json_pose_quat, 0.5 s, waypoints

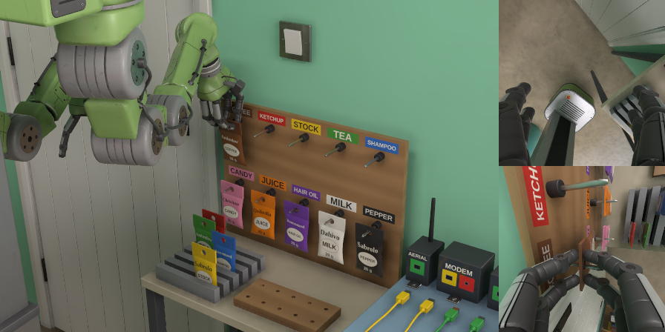R 677 -12 333, 37 -4 -93, -92 9 -37, 4, tips 19 -10 145, 18 10 146, -18 9 146, -18 -11 146. L 516 275 266, 0 0 -100, 63 -78 0, 126, tips 18 74 147, 18 -74 147, -18 -74 147, -18 74 147. Base. Camera -792 -1027 1011, 76 50 -41, 54 -84 -3
{"right": {"position": [0.677, -0.012, 0.333], "rotation": [0.128, -0.658, 0.729, -0.141], "gripper": 0.004, "thumb": [0.019, -0.010, 0.145], "index": [0.018, 0.010, 0.146], "middle": [-0.018, 0.009, 0.146], "ring": [-0.018, -0.011, 0.146]}, "left": {"position": [0.516, 0.275, 0.266], "rotation": [0.001, 0.943, 0.333, -0.001], "gripper": 0.126, "thumb": [0.018, 0.074, 0.147], "index": [0.018, -0.074, 0.147], "middle": [-0.018, -0.074, 0.147], "ring": [-0.018, 0.074, 0.147]}, "base": [0.000, 0.000, 0.000]}

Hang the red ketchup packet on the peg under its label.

{"right": {"position": [0.675, -0.012, 0.340], "gripper": 0.012, "thumb": [0.018, -0.014, 0.146], "index": [0.018, 0.014, 0.146], "middle": [-0.018, 0.014, 0.146], "ring": [-0.018, -0.014, 0.146]}}
